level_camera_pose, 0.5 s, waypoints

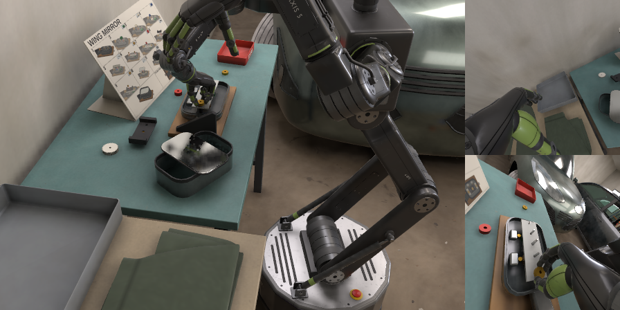R -99 894 1366, 1 100 0, 72 0 70, 17, tips 16 34 123, 24 67 125, 6 65 125, -10 41 58, -21 40 53. L -52 438 840, 0 100 0, 100 0 8, 96, tips 15 12 123, 21 -106 124, 4 -106 125, -13 -107 122, -28 -104 102. Base. Camera 1791, 1 63 77, 100 -1 0
R475723591501600500572500570017t500500500i500500500m500500500r500500500l500500500 L487610460500600500600500508096t500500500i500500500m500500500r500500500l500500500 B500500500

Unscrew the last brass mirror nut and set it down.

R476723592501600500469500595002t501519493i499493498m500492497r500501499l500501498
